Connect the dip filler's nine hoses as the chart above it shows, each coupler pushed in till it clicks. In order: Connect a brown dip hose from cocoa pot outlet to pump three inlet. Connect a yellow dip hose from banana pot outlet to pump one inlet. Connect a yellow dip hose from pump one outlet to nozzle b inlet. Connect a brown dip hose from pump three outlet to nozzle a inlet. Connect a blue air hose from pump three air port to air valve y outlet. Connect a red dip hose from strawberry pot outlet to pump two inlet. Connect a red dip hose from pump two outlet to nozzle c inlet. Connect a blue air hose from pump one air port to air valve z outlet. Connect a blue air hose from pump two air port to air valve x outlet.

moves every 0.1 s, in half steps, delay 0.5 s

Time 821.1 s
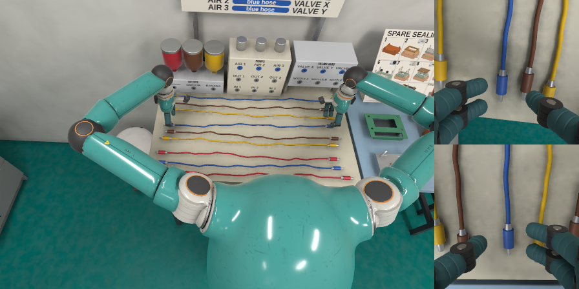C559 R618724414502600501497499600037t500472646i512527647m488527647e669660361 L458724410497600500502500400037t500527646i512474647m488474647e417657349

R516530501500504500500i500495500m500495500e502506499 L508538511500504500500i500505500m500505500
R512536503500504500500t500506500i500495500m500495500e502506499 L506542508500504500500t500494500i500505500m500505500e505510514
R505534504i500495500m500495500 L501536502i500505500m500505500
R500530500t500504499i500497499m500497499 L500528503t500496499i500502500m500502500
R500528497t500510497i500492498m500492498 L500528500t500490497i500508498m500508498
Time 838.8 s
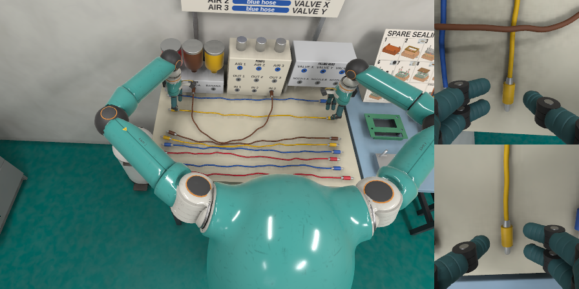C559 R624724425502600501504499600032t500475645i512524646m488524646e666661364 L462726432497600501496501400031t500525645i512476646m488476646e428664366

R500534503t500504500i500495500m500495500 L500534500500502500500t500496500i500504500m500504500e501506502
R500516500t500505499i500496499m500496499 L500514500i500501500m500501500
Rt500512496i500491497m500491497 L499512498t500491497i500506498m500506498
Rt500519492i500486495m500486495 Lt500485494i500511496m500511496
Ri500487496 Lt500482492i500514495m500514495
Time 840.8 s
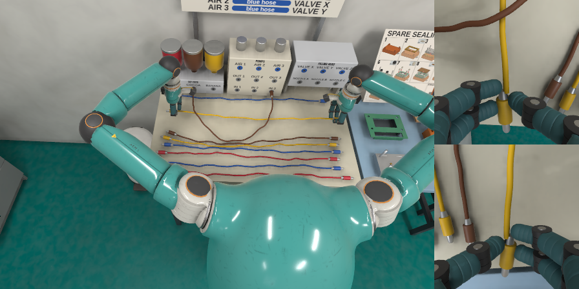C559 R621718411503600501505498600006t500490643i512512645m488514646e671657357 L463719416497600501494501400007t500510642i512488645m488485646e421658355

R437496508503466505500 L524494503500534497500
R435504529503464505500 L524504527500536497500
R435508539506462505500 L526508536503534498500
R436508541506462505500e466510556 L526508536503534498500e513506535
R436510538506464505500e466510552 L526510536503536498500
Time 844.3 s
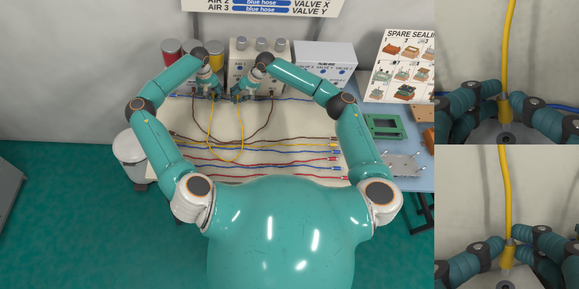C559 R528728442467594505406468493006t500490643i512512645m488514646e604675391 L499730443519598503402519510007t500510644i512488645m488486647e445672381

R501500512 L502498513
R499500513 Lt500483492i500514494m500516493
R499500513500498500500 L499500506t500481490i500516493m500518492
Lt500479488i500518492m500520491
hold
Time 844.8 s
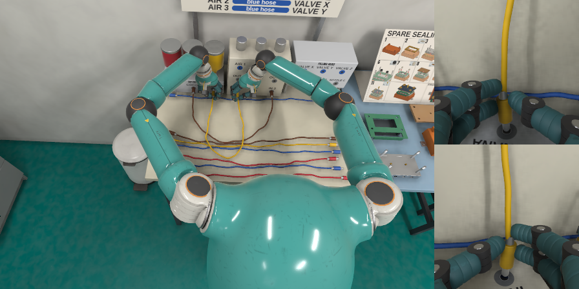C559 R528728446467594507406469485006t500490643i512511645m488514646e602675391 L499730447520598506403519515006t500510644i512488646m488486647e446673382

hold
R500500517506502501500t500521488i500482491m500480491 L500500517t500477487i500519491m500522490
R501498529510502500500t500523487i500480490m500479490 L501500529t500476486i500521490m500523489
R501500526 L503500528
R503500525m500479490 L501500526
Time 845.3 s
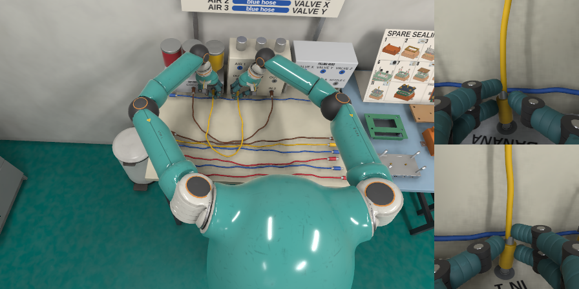C559 R528728448467594507406469484006t500490643i512512645m488513646e600675391 L499729448519598505403518515006t500510644i512488646m488486646e447673382

L500502524
L502502516
R500500507 L503502508
R500500500e516494501 L502502499
R500502500501500502500e513494501
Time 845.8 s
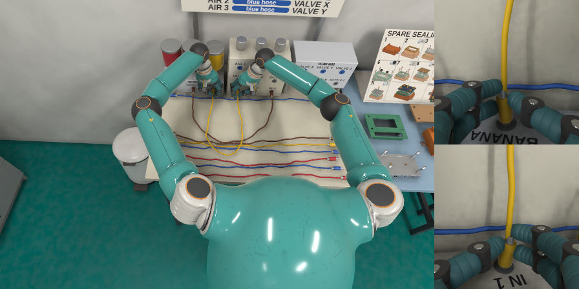C559 R528728450468594510406470483005t500490643i512512645m488513646e598675391 L499729449519598505403518515005t500509643i512488646m488486646e450673383

L503502500500500500500
hold
L501502502
Ri500481491 Li500520490
R500500500t500512493i500490495m500489495 Lt500487493i500510495m500513494
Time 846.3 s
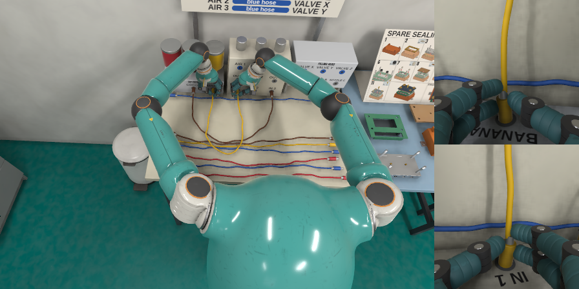C559 R528728450467594511406469483005t500490643i512512645m488513646e600674391 L499729450519598506403518515005t500509643i512488646m488486646e448673383

Rt500491501i500509500m500507500 Lt500509500i500491500m500494499
Rt500476503i500521501m500520501 Lt500524502i500480501m500481500
Rt500473503i500523501m500523501 Lt500527502i500477501m500478500
L500500500t500522502i500481501
Rt500491500i500508500m500508500 Lt500509500i500491500m500492500
Rt500498500
hold
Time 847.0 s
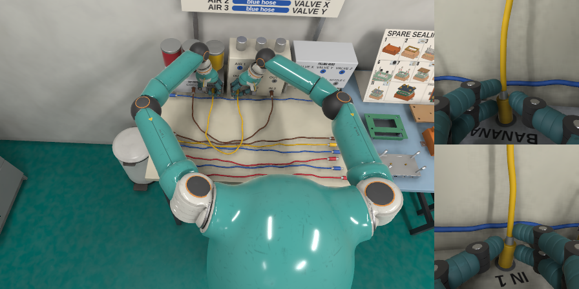C559 R528728450467594511406469483011t500487643i512515645m488515645e601674391 L499729450519598505403518515011t500513643i512485645m488484646e449673383

Rt500501500
R502496499 L499494498e498490497
R513472488 L492470489e487478492
R530450476 L483446480e475470486
R563454477499502496500 L472452481501498502500
R590472485499504491500 L459468490501496504500
R609490494499506491500 L450484499501496504500
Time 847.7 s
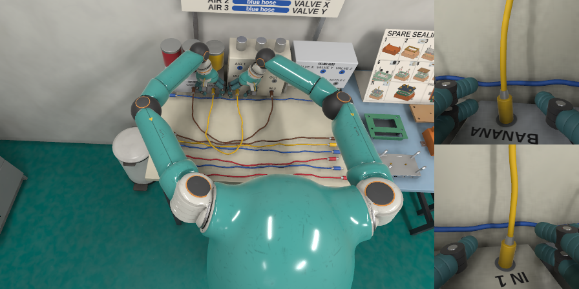C559 R528728450467594511406469483054t500463646i512535646m488535647e601674391 L499729450519598505403518515055t500536645i512465647m488465646e449673383

R613500496497506492500e584490484 L447496501501496504500
R614504497496508491500 L447502501501494504500
R611502497497506490500 L448504503501494504500
R611504497497506490500 L446506504501494504500
R612504499499506491500 L446504504502496506500
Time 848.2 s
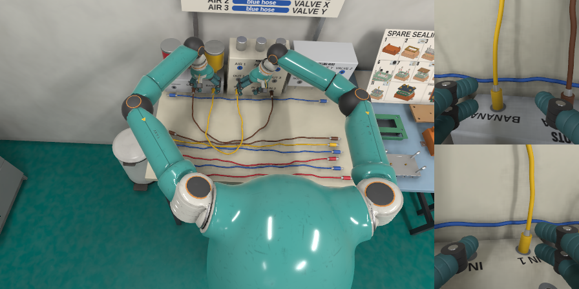C559 R540719446470595512405472484054t500464646i512535646m488535647e615669391 L493720447518598507402517514055t500536645i512465647m488465646e443667379

R612506499499506491500e562490470 L447506501502496506500
R612506499499506488500 L447508501501494504500
R611508497499508488500 L448512503501494504500
R609512498499508491500 L448514503502494506500
R610512500499506491500 L448514503502496506500
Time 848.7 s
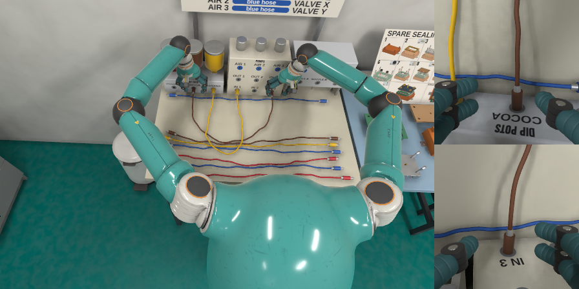C559 R574719445480597512402480491054t500464646i512535646m488535647e640668384 L477720447513599508401513509055t500536645i512465647m488465646e437666374

R606510498499506491500 L450514502501496504500
R594510497499506491500e533492474 L457512501501496504500
R575508498500504493500e523490481 L465510503501496504500e493494490
R543504501499502496500 L480506502
hold
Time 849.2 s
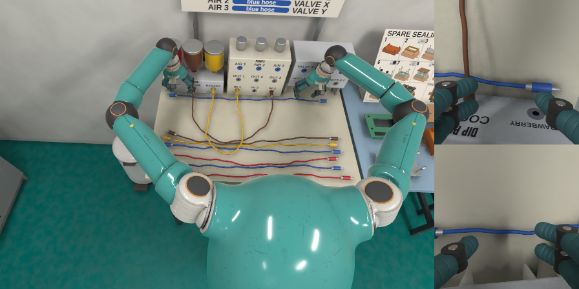C559 R601721445488598513401488497054t500464646i512535646m488535647e652666377 L464722447509599510400508505055t500536645i512465647m488465646e433667372

R500504500
hold
R500502500t500504500i500496500m500496500 L500502500t500496500i500504500m500504500
R505518507499502498500t500505500i500495500m500495500 L497520510500502500500t500495500i500505500m500505500
R508536514497504500500t500505500m500495500 L494538516500504500500
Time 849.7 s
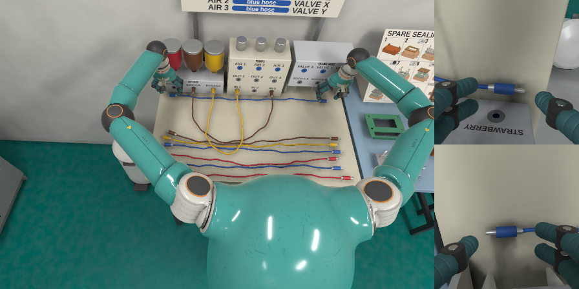C559 R624723445495599512400495501054t500464646i512535646m488535647e660665371 L454725448505599511400505502055t500536645i512465647m488465646e431666369

R505544511t500505500i500495500m500495500 L498544514500504500500t500495500i500505500m500505500
R502536503500502500500t500505500i500495500m500495500 L499536506t500495500i500505500m500505500
R500520500t500503499i500499500m500498500 L500520500t500499500i500501500m500501500
Rt500510498i500493499m500493499 Lt500495499i500504499m500504499
Rt500516495i500488497m500488497 Lt500487497i500510498m500510498
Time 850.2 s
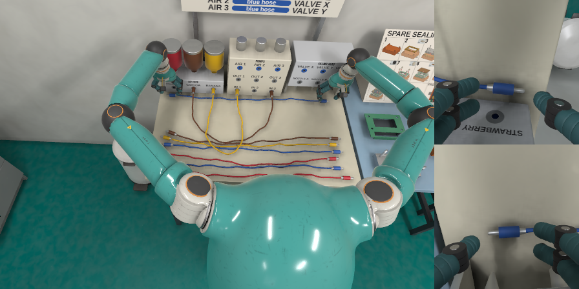C559 R624726446496599511400496502048t500467646i512532646m488532647e658667372 L453728449505599510400505503048t500533645i512468647m488468646e433669371

R500500497t500517495i500487497m500486497 L499500498t500480494i500516496m500515496
R500500486t500496501i500502501m500500501 L500500486t500485495i500512497m500512497
R499504471t500490503i500507502m500503501 L500502473t500496499i500504499m500505499
R500504456t500487504i500510503m500504501 L497502458t500504502i500498501m500500501
R500504446t500495502i500507502m500504501 L497502448t500505503i500496502
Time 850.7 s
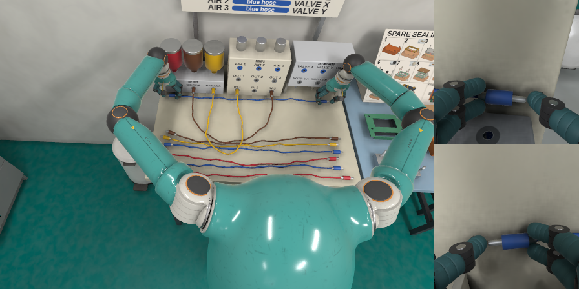C559 R625733447496599511400495504037t500473645i512527646m488527647e658670373 L453734450505599511400505504040t500529645i512472646m488472646e433671371

R501502433t500499500i500504501 L497500434i500497502m500501501
R500502421t500501499i500501500 L497500426t500506502i500494502m500497501
R500502417t500501499i500498499e540478449 L497500421t500506501
R498500418m500499499 L499500422i500495501e465468441
R498500425 L499500430m500498500
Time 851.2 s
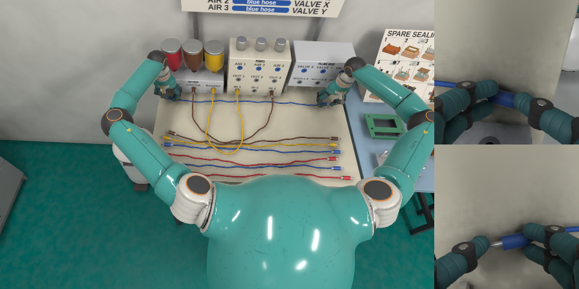C559 R624733440496599511400495504037t500472646i512527647m488526647e664669367 L453734444505599511400504504019t500517643i512483644m488479645e427669365

R499500437m500498499 L499498440t500502500
R500502448i500499500m500499500 L498504450t500503500i500498500m500497500
R499500461498500501500m500499500 L498502460i500498500m500497501
R497500478 L498502477t500502501i500498500
R499500491m500499500
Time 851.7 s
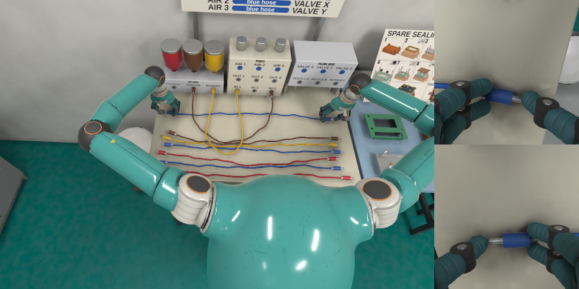C559 R624732419496599512400496503037t500473645i512527647m488527647e674663354 L452734424505599511400504504030t500524645i512477646m488477646e417662349

hold
hold
Rm500499500
Rt500492500i500508500m500508500 Lt500507500i500492500m500492500
Rt500491500m500510500 Lt500508500i500490500m500490500
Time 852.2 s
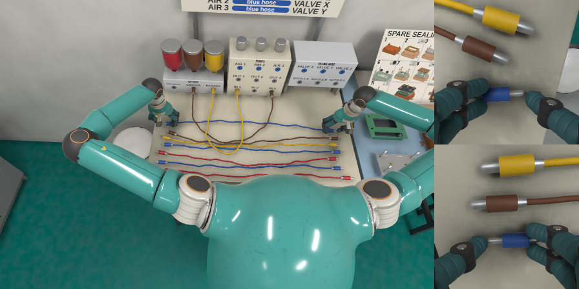C559 R624732409496599511400495504036t500473645i512526647m488527646e677662349 L452734413505599511400505504037t500527645i512474647m488473647e414659343

Rm500510500
Rm500504500 L502500499i500497500m500497500
hold
Rm500499500 L500500500m500501500
R500494500 L500494500m500501500
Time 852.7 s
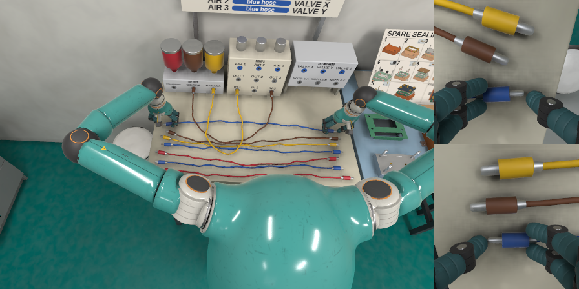C559 R624732409496599511400495504038t500472645i512527647m488527647e677662349 L452734413505599511400505504039t500528646i512473647m488472647e414660343

R500484500 L500482500
R500472500 L500472500
R500464500 L499464498
R500468500 L499468498
R500482500
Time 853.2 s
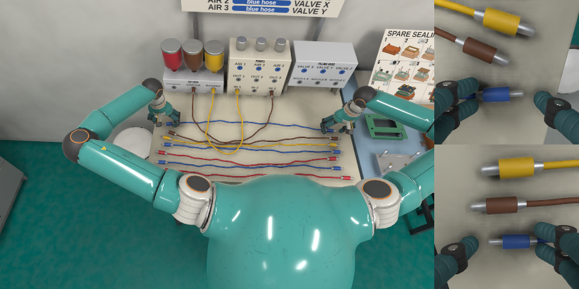C559 R624732409496599511400495504053t500464645i512534647m488535647e677661349 L452734413505599511400505504053t500535646i512466647m488465647e414659343

L501496502
hold
hold
R499500491498516501500t500507500i500493500m500492500 L501500492499484498500t500492500i500508500m500508500
R496500483498532501500t500502500i500499500m500499500 L503500483497468500500t500497500i500502500m500502500
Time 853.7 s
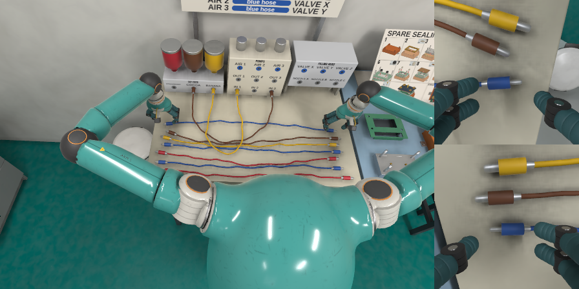C559 R624725409496599511400495503053t500464645i512534647m488535647e677659348 L452727413505599511400505504053t500535646i512466647m488465647e414657342

R495500479497538500500t500509499i500493499m500493499 L503500480497462500500t500490498i500507499m500507499
R494500482497538500500t500504500i500495500m500495500 L503500480497462500500t500494500i500505500m500505500
R494500485498538501500t500504500 L503502483497462500500t500495500
R496500483498538501500t500503501i500496501m500496501 L503500483497462500500i500504500m500504500
R496500483497538500500t500502500i500499500m500499500 L503500483498462497500t500494498i500505499m500505499
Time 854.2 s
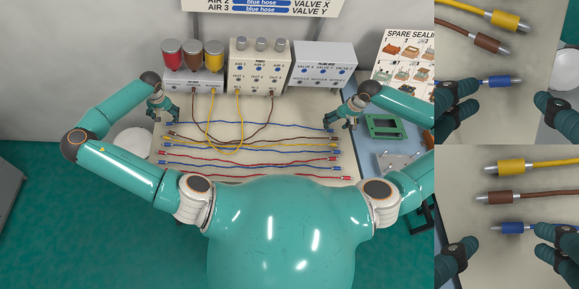C559 R624725408496599511401495511048t500467645i512532647m488532647e677659347 L453726412505599510400505496047t500532646i512469647m488468647e414657341

R496500483497538500500t500510498i500492498m500492498 L504500482498460497500t500486495i500511497m500511497
R494500485497536502500t500502500i500498500m500497500 L506500484497462500500t500497500i500502500m500502500
R494500485497538502500t500506499i500494499m500494499 L504500485497462500500t500504502i500498501m500499501
R494500485497538500500t500497501i500502501m500501501 L504500485496462498500
R494500485497538500500 L501500484496462498500t500505501
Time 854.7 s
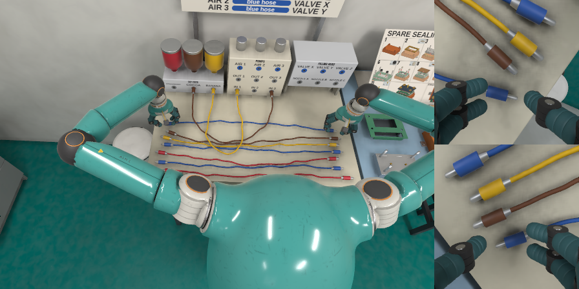C559 R623725403499600510411495545036t500473645i512526647m488526647e678659347 L453726407501600509408505461034t500525646i512475646m488474647e413656339

R495500486498536501500t500497501e500492500 L502500486497462500500
R495500486498538501500i500501500 L504500485497462500500m500499500
R495498486498538501500 L505500487497462500500
R495500486496538501500 L503502488497462500500
R496500488496538501500 L503502488498462497500
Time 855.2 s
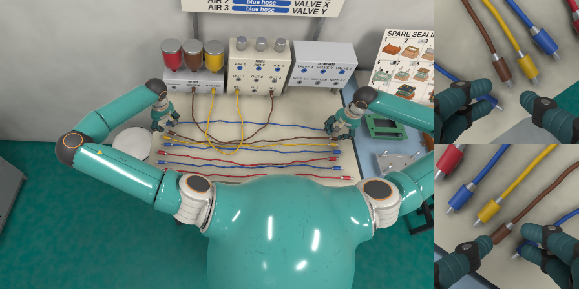C559 R621725398502600507432496573027t500478645i512522646m488522646e677659347 L455726403499600507428504431029t500523646i512477646m488477646e413655338

R495500489498538501500 L503500488498462497500
R495500489498536501500 L503498488497462500500
R495500489497536500500 L505500489497462500500
R495500489497538500500 L504500492497462500500
R496500491498536501500 L503500490497464500500
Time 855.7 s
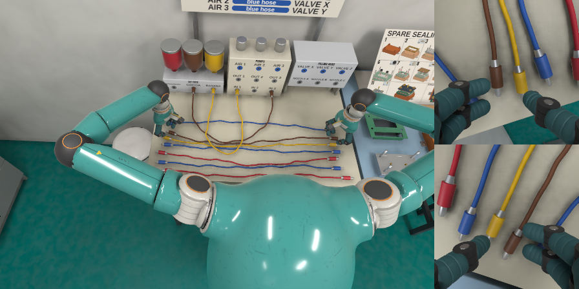C559 R620725395503600504462497593031t500475645i512523646m488523647e677658347 L455726399497600504456503410031t500524645i512476646m488477647e413655337

R498500494498522501500 L503500493499478498500
hold
hold
L498500501500500500500
hold
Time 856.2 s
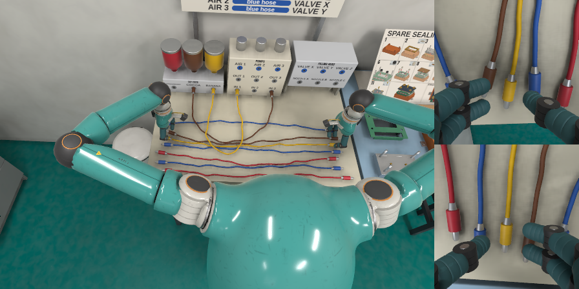C559 R618725392503600502496499600031t500475645i512523646m488523647e677658348 L456726396497600501491501400031t500524645i512476646m488476647e413655337

L500500500
R498512501t500505500i500495500m500495500 L502510499500508500500t500495500i500505500m500505500
R497530507 L502530499500524500500
R496542508500498500500t500505500m500495500 L502544499500532500500m500505500
R496544505t500502499i500499499m500498499 L500546500500530500500i500501500m500502500e503506508
R500536500t500509497i500494498m500493498e497508507 L500534500500520500500t500492497i500506498m500506498e502502506
Rt500503499i500498499m500498499 L500516500500510500500t500485494i500511496m500512496
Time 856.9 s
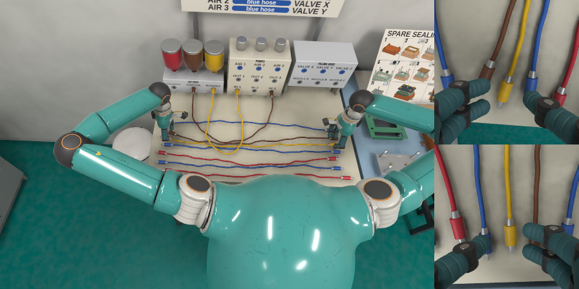C559 R618725391503600501502499600031t500475645i512523646m488523647e677658348 L457726396497600501497501400031t500524645i512476646m488476647e413655337

Rt500509498i500494499m500493499 Lt500482493i500515495m500515495
R501510502t500513495i500490497m500490496 Li500511497m500511496
Rt500514495i500489497m500489496 L500508500t500493498i500505499m500506498
Rt500514494i500489497m500488496 Lt500492498i500506499m500507498
Rt500514494m500487496 Lt500487494i500510496m500512496
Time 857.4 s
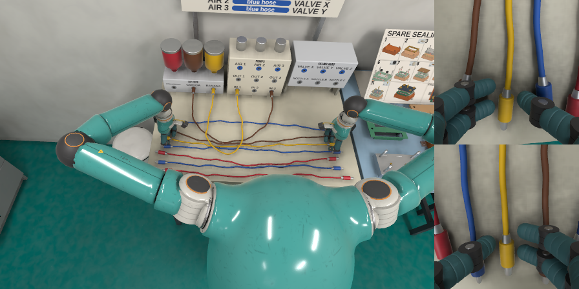C559 R617733392502600501501499600019t500482644i512518645m488517646e676662350 L457734395498600501475501403019t500518644i512482646m488482646e413656338

R499502498i500489497 L500502500t500486494i500511496
R496480498i500489496 L503480498m500513496
R494452492t500515493m500486495 L506452491t500486494m500513495
R494428475i500488495 L506426474
R495420455m500485494 L505416452t500491497i500508498m500509497
